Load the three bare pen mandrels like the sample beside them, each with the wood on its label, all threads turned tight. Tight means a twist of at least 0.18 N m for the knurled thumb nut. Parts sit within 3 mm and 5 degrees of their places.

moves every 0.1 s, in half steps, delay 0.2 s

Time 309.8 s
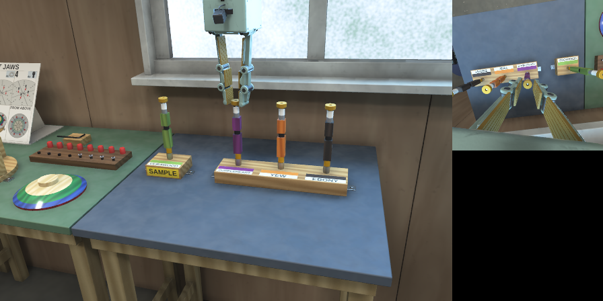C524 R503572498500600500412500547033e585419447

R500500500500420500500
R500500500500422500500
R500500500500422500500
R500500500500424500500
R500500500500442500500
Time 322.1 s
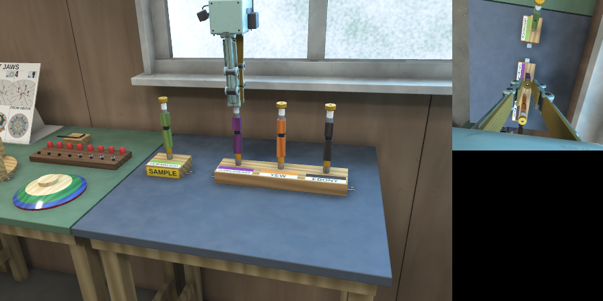C524 R503572498500600500537500593025e585419447

R501500502500578500500
R501500502500580500500
R501500502500578500500
R501500502500578500500
R501500502500578500500
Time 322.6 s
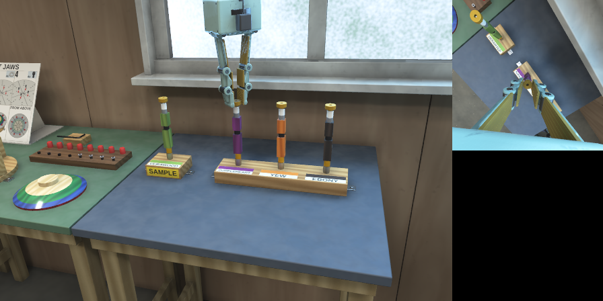C524 R503572498500600500591500542025e585419447

R501500502500578500500
R501500502500578500500
R501500502500578500500
R501500502500578500500
R501500502500578500500
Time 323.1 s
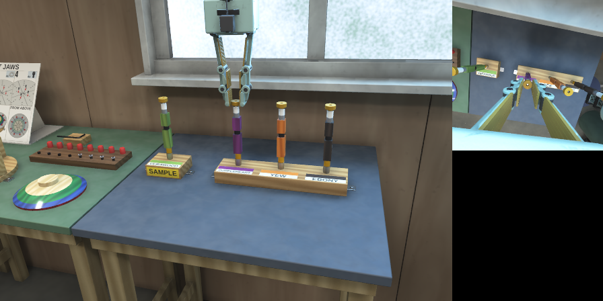C524 R503572498500600500595500468025e585419447

R501500502500578500500
R501500502500578500500
R501500502500578500500
R501500502500578500500
R501500502500578500500
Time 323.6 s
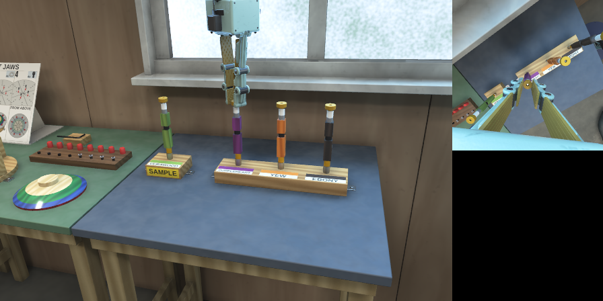C524 R503572498500600500547500412025e585419447

R501500502500580500500
R501500502500566500510
R501500502500534500509
hold
hold
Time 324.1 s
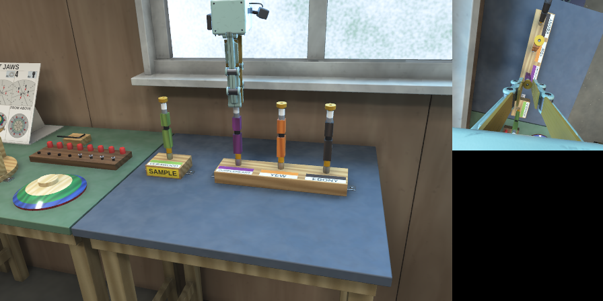C524 R503572498500600500477500403025e585419447

R499500498500486500500
R499500498500456500500
R500500500500430500500
R500500500500420500500
R500500500500420500500
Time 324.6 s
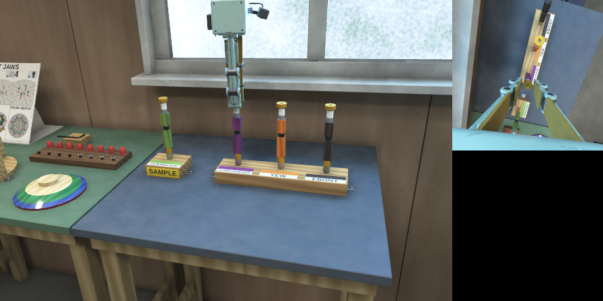C524 R503572498500600500488500401034e585419447

R500500500500422500500
R500500500500422500500
R500500500500420500500
R500500500500420500500
R500500500500422500500
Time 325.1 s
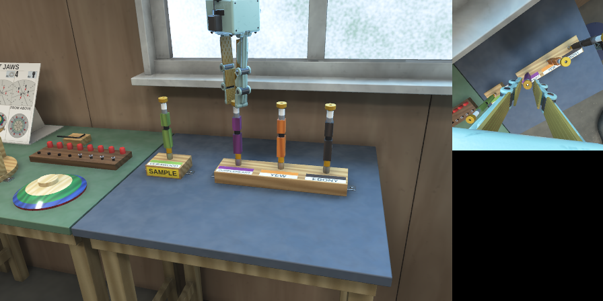C524 R503572498500600500561500420034e585419447

R500500500500422500500
R500500500500420500500
R500500500500420500500
R500500500500422500500
R500500500500422500500
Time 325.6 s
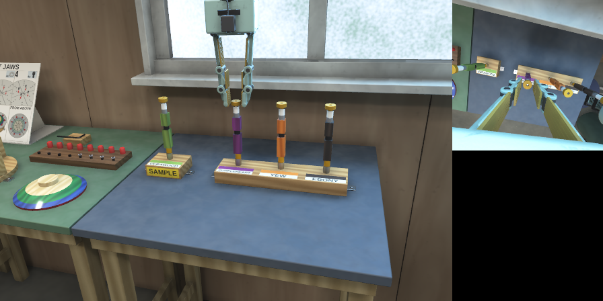C524 R503572498500600500599500486034e585419447

R500498500500420500500
R500498500500420500500
R500500500500422500500
R500502500500422500500
R500500500500420500500
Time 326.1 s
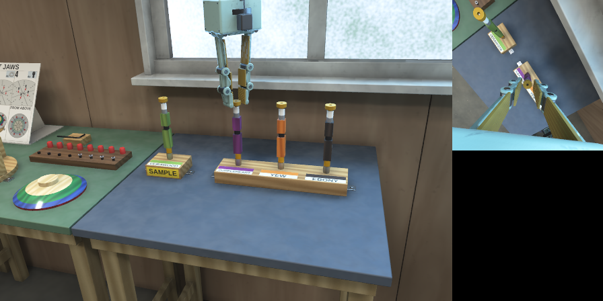C524 R503572498500600500580500559034e585419447

R501500502500420500500
R501500502500422500500
R500500500500422500500
R499500498500420500500
R500500500500420500500
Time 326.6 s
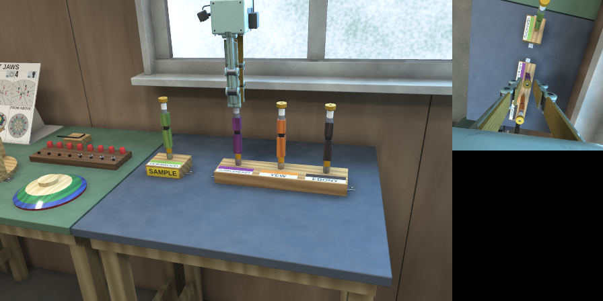C524 R503572498500600500516500599034e585419447

R500500500500420500500
R500500500500422500500
R500500500500422500500
R500500500500422500500
R500500500500422500500
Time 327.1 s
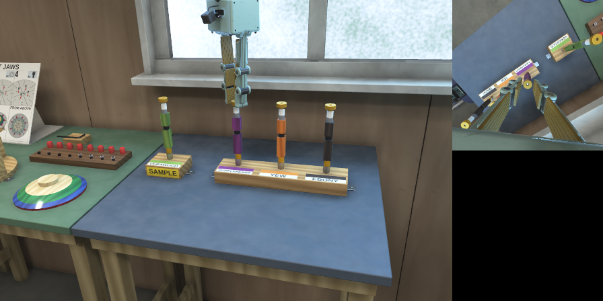C524 R503572498500600500442500582034e585419447

R500500500500420500500
R500500500500420500500
R500500500500422500500
R498500501500422500500
R500500500500420500500
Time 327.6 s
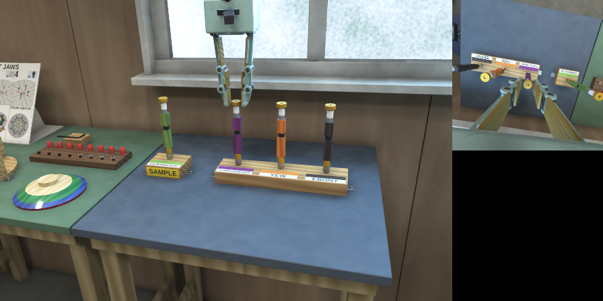C524 R503572498500600500402500518034e585419447

R500500500500420500500
R500500500500424500500
R500500500500444500500
R500500500500466500466
hold
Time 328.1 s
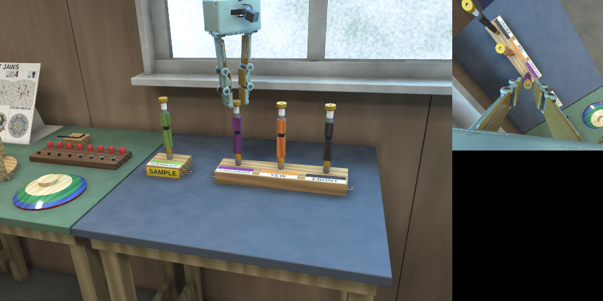C524 R503572498500600500416500445034e585419447

R500500500500498500500
hold
hold
R501500502500500500500
hold
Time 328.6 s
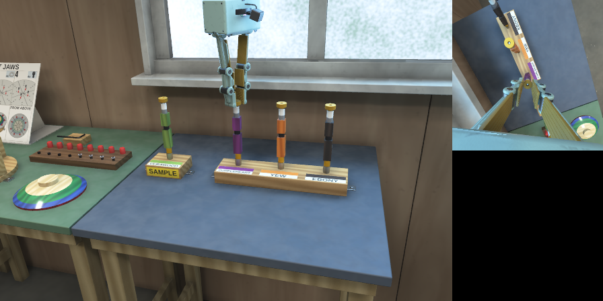C524 R503572498500600500426500433024e585419447

hold
R501500502500534500500
R501500502500568500500
R501500502500578500500
R501500502500578500500
R501500502500578500500
R501500502500580500500
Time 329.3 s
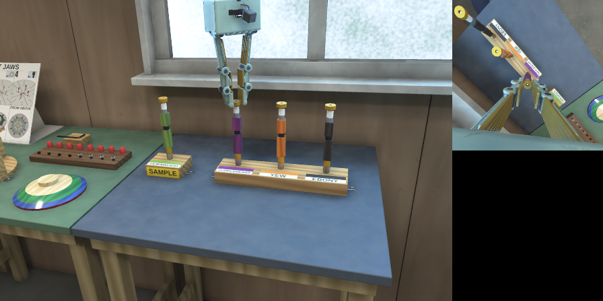C524 R503572498500600500406500467024e585419447

R500500500500580500500
R500500500501578502500
R501500502501578502500
R501500502500578500500
R501500502500578500500
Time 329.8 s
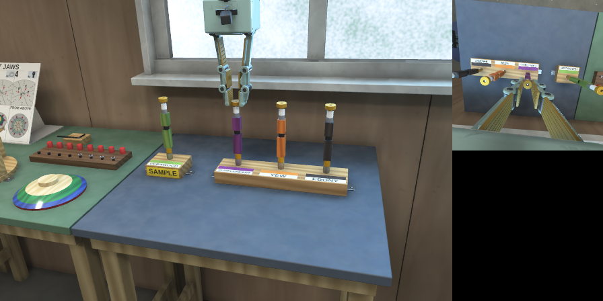C524 R503572498500600500409500541024e585419447

R500500500500578500500
R500500500500578500500
R500500500500578500500
R501500502500578500500
R501500502500578500500
